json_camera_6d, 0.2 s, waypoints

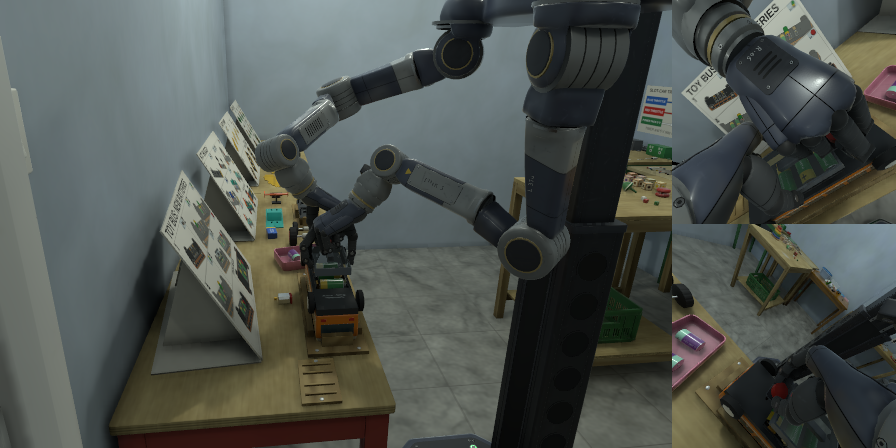R -23 35 1077, -2 94 34, 92 -11 37, 17, tips 15 31 124, 24 62 125, 6 63 125, -10 40 61, -21 39 55. L -11 75 996, -3 94 35, 99 -2 13, 68, tips 15 -6 124, 23 -88 126, 6 -88 125, -10 -43 56, -22 -42 51. Base. Camera 530, 2 -94 -34
{"right": {"position": [-0.023, 0.035, 1.077], "rotation": [-0.386, -0.317, 0.866, 0.922, -0.114, 0.370], "gripper": 0.017, "thumb": [0.015, 0.031, 0.124], "index": [0.024, 0.062, 0.125], "middle": [0.006, 0.063, 0.125], "ring": [-0.010, 0.040, 0.061], "little": [-0.021, 0.039, 0.055]}, "left": {"position": [-0.011, 0.075, 0.996], "rotation": [-0.125, -0.351, 0.928, 0.992, -0.020, 0.126], "gripper": 0.068, "thumb": [0.015, -0.006, 0.124], "index": [0.023, -0.088, 0.126], "middle": [0.006, -0.088, 0.125], "ring": [-0.010, -0.043, 0.056], "little": [-0.022, -0.042, 0.051]}, "base": [0.000, 0.000, 0.000]}

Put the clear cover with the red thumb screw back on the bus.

{"right": {"position": [-0.023, 0.031, 1.075], "rotation": [-0.386, -0.317, 0.866, 0.922, -0.114, 0.369], "gripper": 0.003, "thumb": [0.017, 0.042, 0.122], "index": [0.023, 0.057, 0.123], "middle": [0.006, 0.058, 0.123], "ring": [-0.010, 0.040, 0.058], "little": [-0.021, 0.039, 0.053]}, "left": {"position": [-0.011, 0.075, 0.996], "rotation": [-0.126, -0.351, 0.928, 0.992, -0.020, 0.127], "gripper": 0.053, "thumb": [0.019, -0.055, 0.111], "index": [0.021, -0.063, 0.123], "middle": [0.007, -0.064, 0.120], "ring": [-0.011, -0.042, 0.056], "little": [-0.022, -0.042, 0.051]}, "base": [0.000, 0.000, 0.000]}
